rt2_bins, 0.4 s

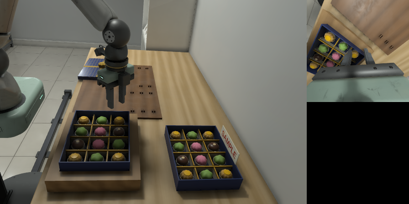R 463 -119 105, 0 1 -100, 71 71 0, 37. Base. Camera 490 -796 528, 12 84 -52, 99 -8 8

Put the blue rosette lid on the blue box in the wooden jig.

0 113 204 129 127 127 123 169 128 128 128
